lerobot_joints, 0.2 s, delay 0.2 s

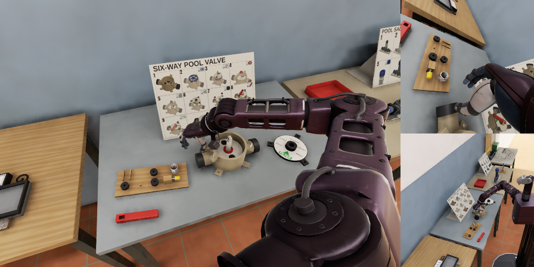R joints 45 77 -65 113 67 -40 9, 444 -276 937, 0 -1 -100, 87 50 -1, 41, tips 12 12 104, 20 66 105, 5 66 106, -8 34 55, -18 32 50. Torso joints 736. Base. Camera 113 -51 1455, 53 -40 -75, -61 -79 0
{"j1.pos": 44.7, "j2.pos": 76.7, "j3.pos": -64.9, "j4.pos": 112.7, "j5.pos": 67.2, "j6.pos": -39.8, "j7.pos": 9.4, "grip.pos": 51, "thumb_x.pos": 12.1, "thumb_y.pos": 12.4, "thumb_z.pos": 104.2, "index_x.pos": 20.1, "index_y.pos": 65.7, "index_z.pos": 105.5, "middle_x.pos": 5.1, "middle_y.pos": 66.3, "middle_z.pos": 105.5, "ring_x.pos": -8.0, "ring_y.pos": 33.6, "ring_z.pos": 55.2, "little_x.pos": -17.6, "little_y.pos": 32.4, "little_z.pos": 50.0, "t1.pos": 736.2, "forward.pos": 0.0, "left.pos": 0.0, "turn_left.pos": 0.0}

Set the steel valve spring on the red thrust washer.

{"j1.pos": 44.8, "j2.pos": 63.7, "j3.pos": -66.3, "j4.pos": 106.2, "j5.pos": 65.7, "j6.pos": -41.8, "j7.pos": 1.7, "grip.pos": 51, "thumb_x.pos": 12.2, "thumb_y.pos": 12.4, "thumb_z.pos": 104.2, "index_x.pos": 19.6, "index_y.pos": 65.8, "index_z.pos": 105.5, "middle_x.pos": 5.0, "middle_y.pos": 65.8, "middle_z.pos": 105.5, "ring_x.pos": -8.0, "ring_y.pos": 33.8, "ring_z.pos": 55.3, "little_x.pos": -17.4, "little_y.pos": 32.4, "little_z.pos": 50.1, "t1.pos": 736.5, "forward.pos": 0.3, "left.pos": 0.0, "turn_left.pos": 0.0}
